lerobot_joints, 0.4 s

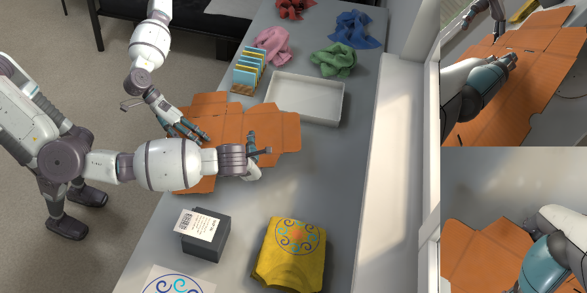R joints 78 16 -41 55 76 -76 91, 898 9 821, -14 96 -26, 28 -21 -94, 90, tips 22 3 153, 30 113 155, 6 113 154. L joints 82 46 -101 121 -5 -67 86, 597 77 707, 26 3 -97, -94 26 -24, 35, tips 73 -128 92, 38 -178 119, 6 -189 126. Torso joints 448. Base. Camera 1067 -850 1830, -21 63 -75, 95 32 0
{"right_j1.pos": 78.4, "right_j2.pos": 15.8, "right_j3.pos": -40.9, "right_j4.pos": 54.8, "right_j5.pos": 76.2, "right_j6.pos": -76.1, "right_j7.pos": 90.7, "right_grip.pos": 76, "right_thumb_x.pos": 21.5, "right_thumb_y.pos": 2.8, "right_thumb_z.pos": 153.4, "right_index_x.pos": 29.7, "right_index_y.pos": 113.1, "right_index_z.pos": 154.7, "right_middle_x.pos": 5.9, "right_middle_y.pos": 113.5, "right_middle_z.pos": 154.5, "left_j1.pos": 81.7, "left_j2.pos": 46.0, "left_j3.pos": -101.2, "left_j4.pos": 120.7, "left_j5.pos": -5.0, "left_j6.pos": -67.4, "left_j7.pos": 86.1, "left_grip.pos": 30, "left_thumb_x.pos": 72.5, "left_thumb_y.pos": -127.6, "left_thumb_z.pos": 91.9, "left_index_x.pos": 38.0, "left_index_y.pos": -177.6, "left_index_z.pos": 119.0, "left_middle_x.pos": 6.1, "left_middle_y.pos": -189.4, "left_middle_z.pos": 126.0, "t1.pos": 448.0, "forward.pos": 0.0, "left.pos": 0.0, "turn_left.pos": 0.0}

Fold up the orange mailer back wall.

{"right_j1.pos": 78.6, "right_j2.pos": 15.8, "right_j3.pos": -40.9, "right_j4.pos": 54.7, "right_j5.pos": 76.2, "right_j6.pos": -76.2, "right_j7.pos": 90.7, "right_grip.pos": 76, "right_thumb_x.pos": 21.7, "right_thumb_y.pos": 2.6, "right_thumb_z.pos": 153.3, "right_index_x.pos": 29.7, "right_index_y.pos": 113.2, "right_index_z.pos": 154.7, "right_middle_x.pos": 5.9, "right_middle_y.pos": 113.4, "right_middle_z.pos": 154.4, "left_j1.pos": 82.4, "left_j2.pos": 45.5, "left_j3.pos": -102.0, "left_j4.pos": 115.8, "left_j5.pos": -2.4, "left_j6.pos": -60.7, "left_j7.pos": 84.8, "left_grip.pos": 30, "left_thumb_x.pos": 72.5, "left_thumb_y.pos": -127.6, "left_thumb_z.pos": 91.9, "left_index_x.pos": 38.0, "left_index_y.pos": -177.1, "left_index_z.pos": 119.5, "left_middle_x.pos": 6.1, "left_middle_y.pos": -189.3, "left_middle_z.pos": 126.3, "t1.pos": 447.0, "forward.pos": 0.0, "left.pos": 0.0, "turn_left.pos": 0.0}
